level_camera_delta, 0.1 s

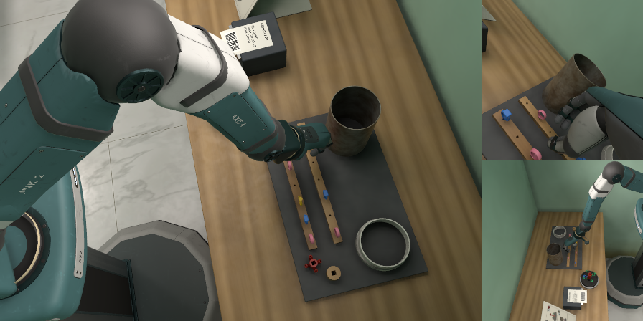R 65 859 345, -7 100 0, 91 7 40, 22, tips 15 28 125, 23 66 125, 6 65 125. Base. Camera 945, -8 93 36, 100 8 0

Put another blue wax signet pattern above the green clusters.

R524504453503508488499m500500500 B500500500
